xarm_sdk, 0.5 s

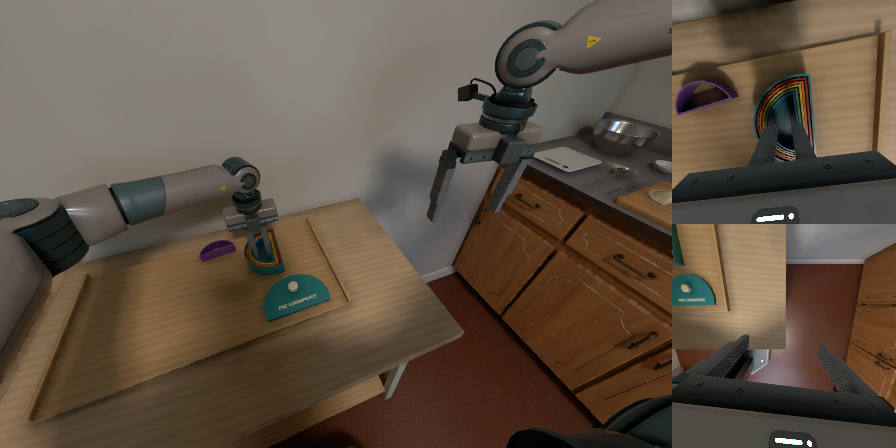R 466 -361 282, 0 0 -100, 0 -100 0, 128. L 687 80 34, 0 0 -100, 14 -99 0, 23. Base. Camera 137 -21 591, 73 -17 -66, -23 -97 0
right.set_servo_cartesian([466.0, -361.2, 282.2, -179.9, 0.1, 0.0])
right.set_gripper_position(850)
left.set_servo_cartesian([686.7, 79.8, 34.1, 179.9, 0.1, 7.8])
left.set_gripper_position(154)
base.move(0.0, 0.0, 0.0)

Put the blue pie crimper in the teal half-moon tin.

right.set_servo_cartesian([466.3, -361.1, 282.0, -179.9, 0.1, 0.0])
left.set_servo_cartesian([687.0, 80.2, 34.1, 180.1, 0.1, 7.8])
left.set_gripper_position(187)
base.move(0.0, -0.1, 0.0)
